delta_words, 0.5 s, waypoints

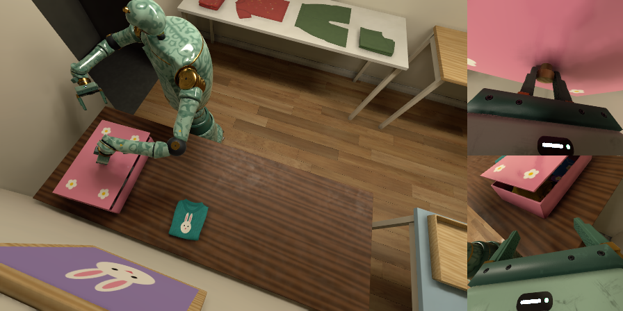R -790 999 788, 38 51 -77, -90 0 -44, 108. L -638 978 426, -58 81 1, -3 0 -100, 31. Base. Camera 1124, 4 90 42, 100 -5 0

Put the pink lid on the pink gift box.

R right 3 down 1 tipnear 5 tipright 3 L left 7 down 6 near 2 tipaway 0 close 10 B500500500
